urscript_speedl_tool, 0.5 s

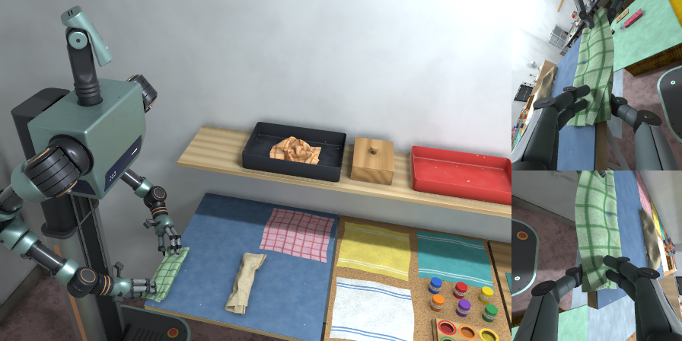R -325 1192 1018, 73 59 36, 67 -73 -16, 21, tips 0 -19 146, 12 17 147, -12 20 147. L -283 1193 1200, 35 45 -82, -63 76 15, 20, tips 0 18 146, 12 -18 147, -12 -21 147. Base. Camera 1975, 1 56 83, 100 -2 0

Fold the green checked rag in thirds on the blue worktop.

speedl(in_tool([-0.006, 0.011, 0.008, 0.35, -0.01, 0.21]), a=5) # right
rq_move(189) # right
set_thumb([0.000, -0.008, 0.000]) # right
set_index([0.000, 0.009, 0.000]) # right
set_middle([0.000, 0.010, 0.000]) # right
speedl(in_tool([-0.008, -0.012, 0.007, -0.29, 0.00, -0.30]), a=5) # left
rq_move(191) # left
set_thumb([0.000, 0.009, 0.000]) # left
set_index([0.000, -0.008, 0.000]) # left
set_middle([0.000, -0.009, -0.001]) # left
set_base([0.000, 0.000, 0.000])
